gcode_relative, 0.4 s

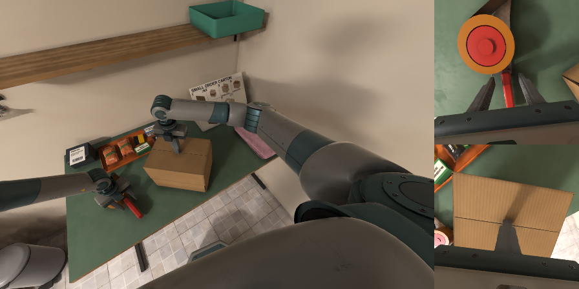R 609 -19 1026, 0 -1 -100, -50 -87 0, 0. L 534 289 833, -1 0 -100, 48 -88 0, 60. Base. Head -22 52. Camera 126 -27 1645, 57 -23 -79, -37 -93 0

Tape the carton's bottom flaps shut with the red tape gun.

T2 G91 G1 X-0.3 Y-0.1 Z-3.1 A0.2 B-0.4 C0.0 S20.3
